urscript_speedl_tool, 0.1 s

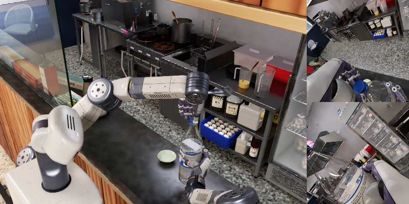R 149 779 904, -44 0 90, 90 0 44, 76, tips 15 4 124, 21 94 125, 4 94 125, -12 95 122, -28 95 107. L 151 626 904, 0 100 0, -1 0 -100, 25, tips 17 -26 124, 21 -67 126, 3 -65 125, -12 -60 122, -28 -62 109. Base. Camera 925, 0 52 85, 100 0 0

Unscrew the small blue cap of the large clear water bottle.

speedl(in_tool([0.000, 0.000, 0.000, 0.00, 0.00, 0.00]), a=5) # right
rq_move(94) # right
set_thumb([0.000, 0.000, 0.000]) # right
set_index([0.000, 0.000, 0.000]) # right
set_middle([0.000, 0.000, 0.000]) # right
set_ring([0.000, 0.000, 0.000]) # right
set_little([0.000, 0.000, 0.000]) # right
speedl(in_tool([0.000, 0.000, 0.000, 0.00, 0.00, 0.18]), a=5) # left
rq_move(168) # left
set_thumb([0.000, 0.029, 0.001]) # left
set_index([0.003, -0.027, 0.002]) # left
set_middle([0.001, -0.027, 0.001]) # left
set_ring([0.000, -0.021, 0.000]) # left
set_little([0.000, -0.021, 0.000]) # left
set_base([0.000, 0.000, 0.00])
